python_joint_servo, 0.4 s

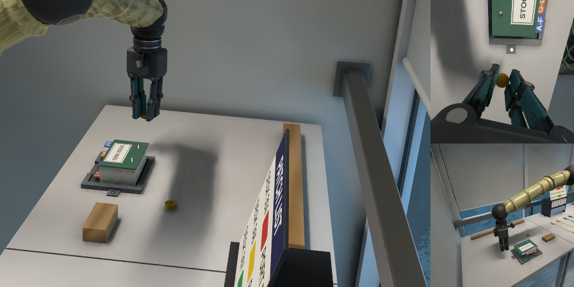R joints 125 24 67 116 -63 -72 12, 586 43 101, 1 -1 -100, -93 36 -1, 22. Torso joints 447. Base. Camera 699 -1526 698, 3 92 -39, 100 -1 6
arm.servo_j([2.188, 0.422, 1.177, 2.018, -1.107, -1.263, 0.209])
arm.gripper.move(0.022)
torso.move(0.447)
base.move(0.000, 0.000, 0.000)

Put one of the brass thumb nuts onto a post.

arm.servo_j([2.108, 0.519, 1.278, 2.057, -1.163, -1.371, -0.583])
arm.gripper.move(0.017)
